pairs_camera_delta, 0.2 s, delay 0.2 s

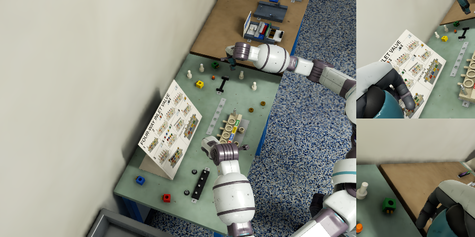R 303 -312 2223, 7 55 83, -14 -82 56, 13, tips 24 34 134, 26 81 135, 9 54 93. L 150 169 1690, 6 57 82, 49 70 -52, 14, tips 24 -34 133, 26 -81 135, 9 -54 93. Base. Camera 1772, -7 -57 -82

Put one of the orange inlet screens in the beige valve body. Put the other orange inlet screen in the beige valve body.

R: position x=-46 y=+25 z=+18 rotation rx=+0.5 ry=+0.4 rz=+0.6 grip=-2 thumb thumb_x=+0 thumb_y=+1 thumb_z=-1 index index_x=+0 index_y=-2 index_z=-1 middle middle_x=+0 middle_y=+0 middle_z=-2 | L: position x=+12 y=+83 z=+58 rotation rx=+1.1 ry=+6.0 rz=+8.7 grip=-2 thumb thumb_x=+1 thumb_y=-1 thumb_z=-1 index index_x=+1 index_y=+2 index_z=+0 middle middle_x=+0 middle_y=+1 middle_z=-1 | base forward=+0 left=+0 turn_left=+0.0
